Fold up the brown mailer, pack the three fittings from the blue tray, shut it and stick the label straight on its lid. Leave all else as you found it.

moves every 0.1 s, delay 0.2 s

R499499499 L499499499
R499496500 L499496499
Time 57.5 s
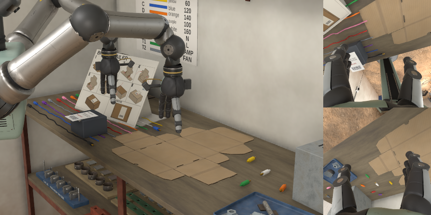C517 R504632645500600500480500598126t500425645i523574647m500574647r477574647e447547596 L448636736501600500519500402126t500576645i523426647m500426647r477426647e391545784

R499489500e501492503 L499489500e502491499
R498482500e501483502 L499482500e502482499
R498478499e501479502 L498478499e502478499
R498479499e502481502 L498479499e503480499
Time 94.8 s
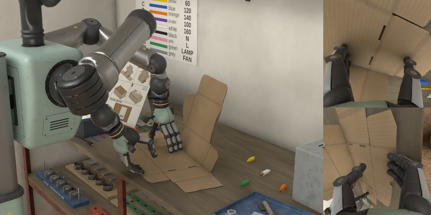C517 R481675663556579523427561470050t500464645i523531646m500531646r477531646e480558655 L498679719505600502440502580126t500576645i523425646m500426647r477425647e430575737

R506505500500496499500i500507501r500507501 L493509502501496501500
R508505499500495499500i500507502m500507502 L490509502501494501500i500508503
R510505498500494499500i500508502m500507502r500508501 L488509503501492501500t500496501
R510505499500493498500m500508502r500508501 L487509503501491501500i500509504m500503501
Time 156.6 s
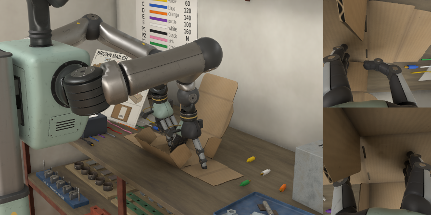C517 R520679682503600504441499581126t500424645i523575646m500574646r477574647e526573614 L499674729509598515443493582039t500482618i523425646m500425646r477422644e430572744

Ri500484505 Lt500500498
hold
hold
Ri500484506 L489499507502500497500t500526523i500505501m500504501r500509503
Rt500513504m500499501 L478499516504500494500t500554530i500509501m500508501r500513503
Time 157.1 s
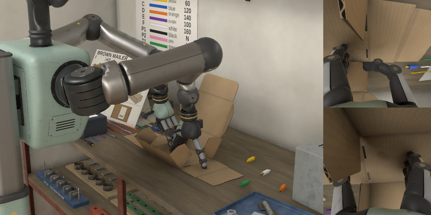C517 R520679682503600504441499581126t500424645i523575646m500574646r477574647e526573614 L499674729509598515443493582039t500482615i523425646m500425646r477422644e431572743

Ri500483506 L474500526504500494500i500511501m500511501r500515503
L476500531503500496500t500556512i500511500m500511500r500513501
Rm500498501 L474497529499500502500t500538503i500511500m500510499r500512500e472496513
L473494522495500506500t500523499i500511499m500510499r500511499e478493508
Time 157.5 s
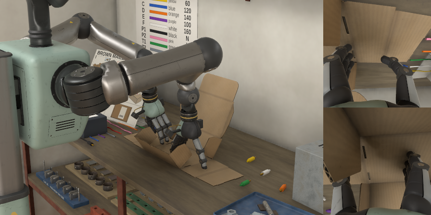C517 R520679682503600504441499581126t500424645i523575647m500574647r477574647e526573614 L489674740517597520442493581078t500532646i523437647m500437647r477437647e417571752

Ri500483505 L480488514496500505500t500506498i500511500m500510500r500511500
L489484509497500502500t500496499i500511500m500510500r500511500
L494485507495500499500t500492499i500511500m500511500r500511500
Ri500483505 L494489507491499495500t500492500i500511500m500512500r500511500
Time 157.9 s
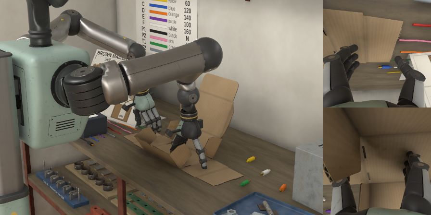C517 R520679682503600504441498581126t500424644i523574647m500574647r477574647e526573613 L481669747511598515443494582085t500552645i523451647m500449647r477451647e408568755

L493495507486499492500t500494500i500511500m500512500r500511500
Ri500482505 L492499507482499491500t500494500i500505500m500505500r500505500
Rt500514505 L492501506481498490500t500493500i500505500m500505500r500505500
L492501505480498489500t500492500m500504500
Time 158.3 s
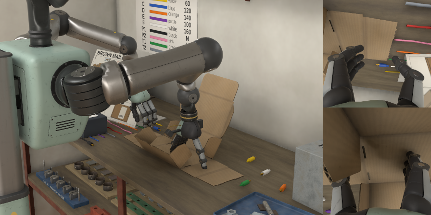C517 R520679682503600504441498581126t500424644i523574646m500574647r477574647e526573613 L478666750521598496442516580065t500545645i523463647m500462647r477463647e393571760

L492501505480499490500t500497500i500503500m500503500r500503500
L492501506481499490500t500487498i500509499m500509499r500509499
Rm500499500 L493502505482498490500t500498500i500501500m500501500r500501500
L493503505483498490500t500494499i500502500m500502500r500502500
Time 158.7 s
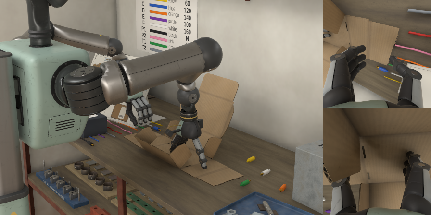C517 R520679682503600504441498581126t500424644i523574646m500573647r477574647e526573613 L475666752533590472445543572057t500539645i523465647m500465647r477465647e381578762

Rt500515506 L495504504485499492500t500502500i500496500m500497500r500496500
L496505503488499494500m500498500e494507500
Rm500500501 L498506501492499496500i500498500r500498500e497505501
Rm500501500 L499507500495500497500
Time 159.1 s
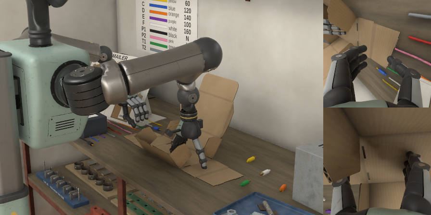C517 R520679682503600504441498581126t500424645i523574646m500573647r477574647e526573613 L472668754545575451451567556051t500535644i523466646m500466646r477466646e371585762

L500510499
L501510499
L501510499
L501509499
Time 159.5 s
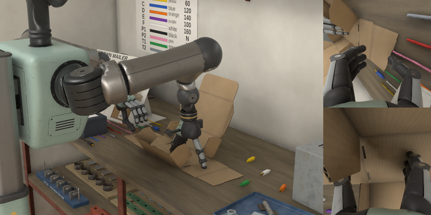C517 R520679682503600504441499581126t500424645i523574646m500574647r477574647e526573614 L472671754547571448453570553052t500535644i523466646m500466646r477466646e372588762

Rt500515505 L501506499
Lt500503501
Ri500482506
Lt500506502
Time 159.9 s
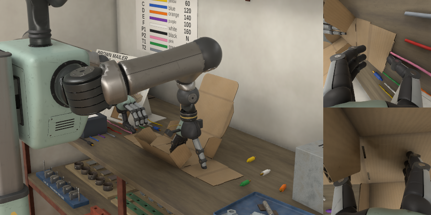C517 R520679682503600504441499581126t500425645i523575646m500574647r477574647e526573614 L472673754547571448453570553049t500532644i523466646m500466646r477466646e372588762

Rt500514504
R500514497t500514504 L504502498t500507502
R500515497 L507503497t500508502
L508503494
Rm500499500 L508504491t500509501
Ri500481506 L507505490499501500500t500509501
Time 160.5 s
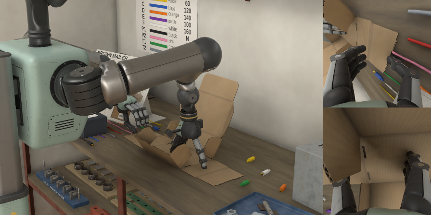C517 R520679682503600504441499581126t500425645i523575647m500574647r477574647e526573614 L474673753547571448453570553050t500533645i523466646m500466646r477466646e374588762

L508506489t500508501
Ri500481505 L508508489t500507502
L507508488
Ri500481505 L507508489
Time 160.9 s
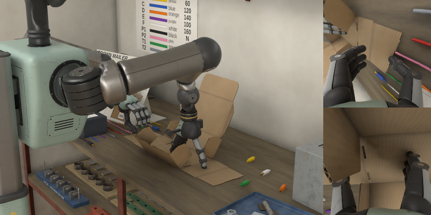C517 R520679682503600504441498581126t500424645i523574647m500574647r477574647e526573613 L474672752546573449452569554054t500538644i523466646m500466646r477466646e375588763

L507508489t500504502
Lt500503502
L507508489t500502502
Rt500515506 L507507489497501498500t500500502
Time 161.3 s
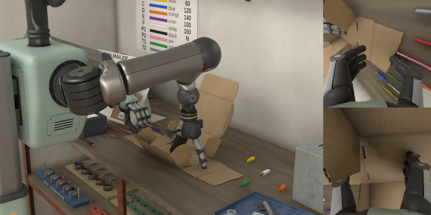C517 R520679682503600504441498581126t500424644i523574646m500574647r477574647e526573613 L475672752546573450451568555056t500540644i523466646m500466646r477466646e375588763

hold
L506506489497501498500t500498502
L506506489497501499500t500496502
Rt500516505m500501500 L506505489497501499500t500494502
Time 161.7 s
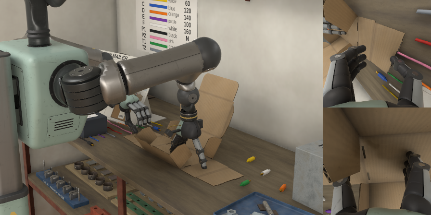C517 R520679682503600504441498581126t500424645i523574646m500574647r477574647e526573613 L475672751546574451451567555059t500542645i523466646m500466646r477466646e375587762

L506505489498501499500t500493501
Ri500481506 L506504489t500491501
Rt500515505 L506503490498501499500t500489501
L506502490t500488500
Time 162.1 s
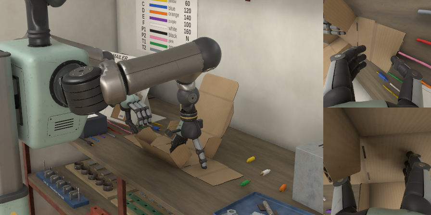C517 R520679682503600504441499581126t500424645i523574646m500574647r477574647e526573613 L475671751544576452450565557060t500543646i523466646m500466646r477466646e375587763

L506501490498501499500t500486500
Ri500480506m500499500 L506500490498501500500t500484499
L506499490499500500500t500483498
L506498489499500500500t500481498
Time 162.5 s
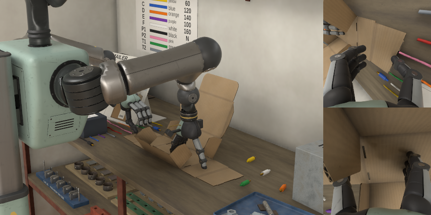C517 R520679682503600504441499581126t500425645i523575646m500575647r477574647e526573613 L476671751543577453449564558061t500544646i523466646m500466646r477466646e376586762

L506496489499501500500t500479497
L506495489499501500500t500477497
L507495489500500501500t500476496
Ri500480506 L507495488500500501500t500474496
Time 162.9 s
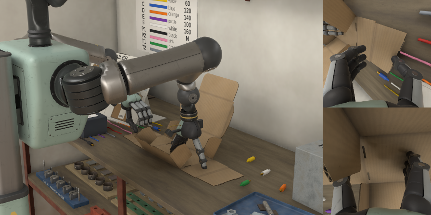C517 R520679682503600504441499581126t500425645i523574646m500574646r477574647e526573613 L476670750541580456447560560061t500544646i523466646m500466646r477466646e377585762

L508495488500501501500t500473495
Ri500480506 L508495488501501502500t500473495
L509495487501500502500t500472494
Ri500480506 L510495486501500502500t500472494
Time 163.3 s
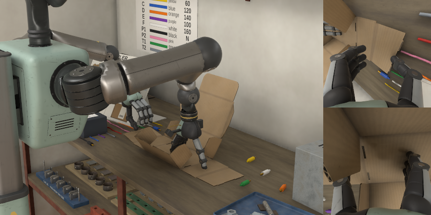C517 R520679682503600504441499581126t500424645i523574647m500574646r477574647e526573613 L476668749537584460444554563058t500542645i523466646m500466646r477466646e379582762

L510495486502501503500t500472494
Rm500500501 L511495484503501504500t500472494e515492499
Rt500515505 L512495484503501504500t500472494e517490498
L512495483504501504500
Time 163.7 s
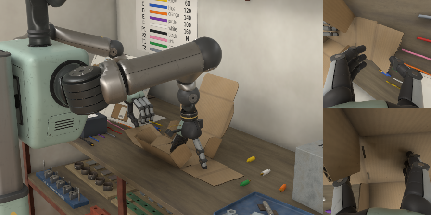C517 R520679682503600504441498581126t500424645i523574647m500574647r477574647e526573613 L477666748531589467440545567055t500539644i523466646m500466646r477466646e384578762

L513496482504500504500t500472494
L514498481505500505500
L514500481505501505500
Rm500499499 L515502480505501506500t500477496
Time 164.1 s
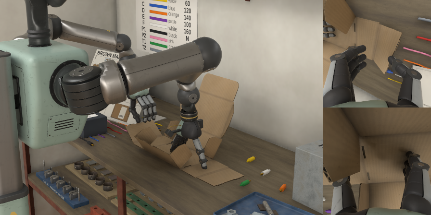C517 R520679682503600504441498581126t500424645i523574647m500574647r477574647e526573613 L480661745521595477437531571050t500533644i523466646m500466646r477466646e393572760

Ri500481505 L515504481506500506500t500481497
L515507482507500506500t500489499
L512506488507500506500t500501503
L502498499502500502500t500511506
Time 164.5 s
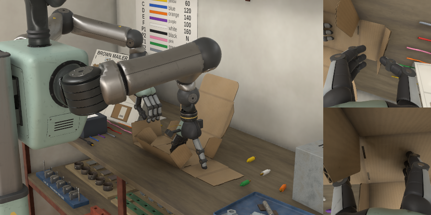C517 R520679681503600504441499581126t500425645i523574646m500573646r477574647e526573614 L484660737511599489434515574027t500510638i523466646m500466646r477466646e407567755

Rt500515504 L493491510496500497500t500517507
Rm500500501 L486493518492502493500t500520506
L483497520490504491500t500517503e459508513
Rt500514505i500479506 L481504522487505490500t500513501e457513512
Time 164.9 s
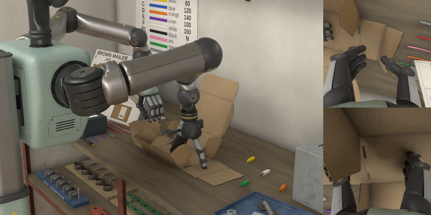C517 R520679681503600504441499581126t500425645i523575646m500574646r477574647e526573614 L483657740512598486436519574040t500523644i523466646m500466646r477466646e402567757

L480509524485506489500
L479512525484507488500
L481511523486506488500
L489507514492504492500
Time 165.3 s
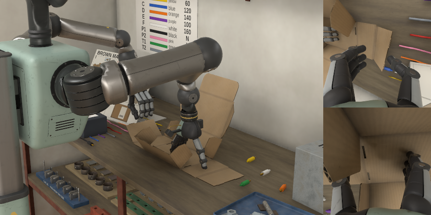C517 R520679681503600504441499581126t500424645i523574646m500574647r477574647e526573613 L474660750525590464448544573052t500535645i523466646m500466646r477466646e384574761

L497502504
hold
Ri500480506
hold
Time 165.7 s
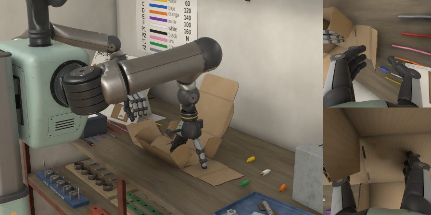C517 R520679682503600504441498581126t500424645i523574646m500574647r477574647e526573613 L471662754530585456454553571053t500536645i523466646m500466646r477466646e380577762

hold
Rm500501499 L501501499
L502501498499500501500
hold
Rt500515505
hold
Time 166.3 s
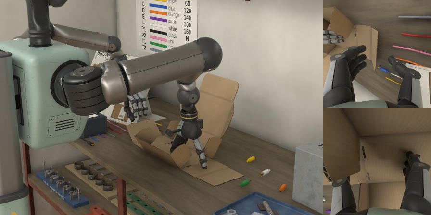C517 R520679682503600504441498581126t500424645i523574647m500574646r477574647e526573613 L471662754529585456453553571053t500536645i523466646m500466646r477466646e381577762

hold
L501504497t500496500i500503500m500503500r500503500
Rt500516506 L503509494t500495500i500505500m500505500r500505500
L505511492t500495500
L506510492t500495500i500505500m500505500r500505500
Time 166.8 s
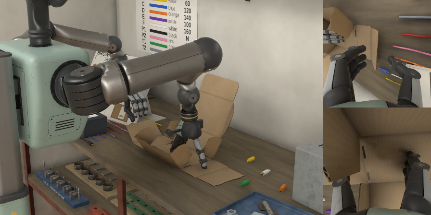C517 R520679682503600504441498581126t500424645i523574647m500574646r477574647e526573613 L472662753529585456453553571052t500535645i523466646m500466646r477466646e381578762

L505509492t500495500i500505500m500505500r500505500
Rm500499501 L506508492t500495500i500505500m500505500r500505500
Rt500515505 L506508493t500494500i500505500m500505500r500505500
L505508493t500495500i500505500m500505500r500504500
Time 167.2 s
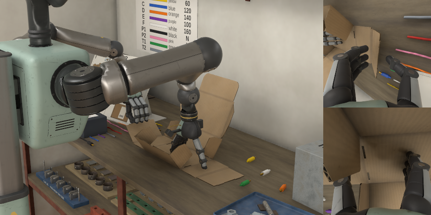C517 R520679682503600504441499581126t500425645i523574647m500574646r477574647e526573613 L473667750529585456453553571040t500530645i523472646m500472646r477472646e382580762

L505506494t500495500i500505500m500505500r500504500
L504505495t500495500i500505500m500505500r500504500
L503505496t500495500i500505500m500505500r500504500
L503504496t500495500i500504500m500505500r500504500
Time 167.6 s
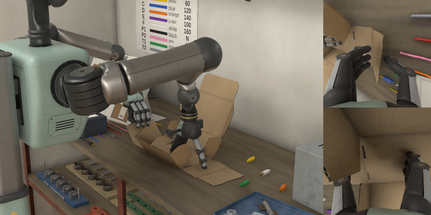C517 R520679681503600504441499581126t500425645i523574647m500574647r477574647e526573614 L476670747529585456453553571027t500523645i523479646m500479646r477478646e385582762

L503503497t500495500i500505500m500505500r500504500
L502502498t500495500i500505500m500505500r500504500
Rt500515504 Lt500495500i500505500m500505500r500504500
Lt500495500i500505500m500505500r500504500
